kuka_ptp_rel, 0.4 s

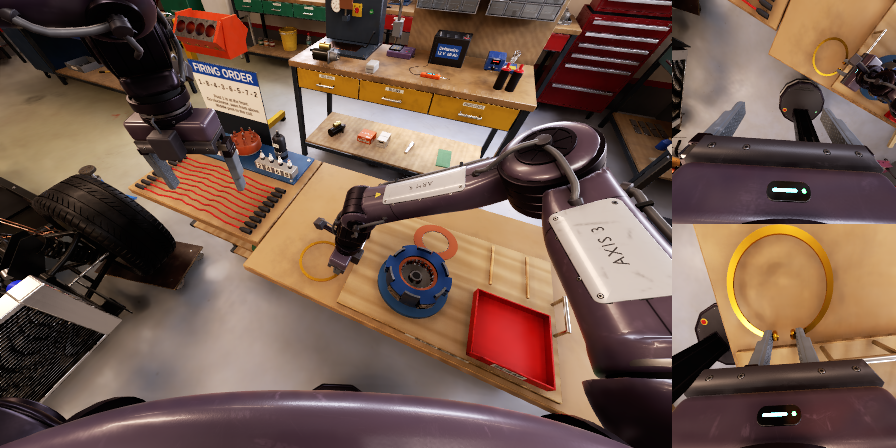R joints 94 7 -129 85 -43 4 104, 491 2 50, 8 14 -99, 91 -42 2, 33. L joints 152 39 -135 107 -78 42 144, 451 242 404, 0 0 -100, 0 -100 0, 110. Torso joints 872. Base. Camera 133 4 696, 62 2 -78, 3 -100 0

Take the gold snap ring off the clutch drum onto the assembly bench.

R: PTP_REL {A1 -2.81, A2 0.04, A3 0.85, A4 -2.16, A5 -0.33, A6 -1.21, A7 -1.97}
R: GRIP(0.2)
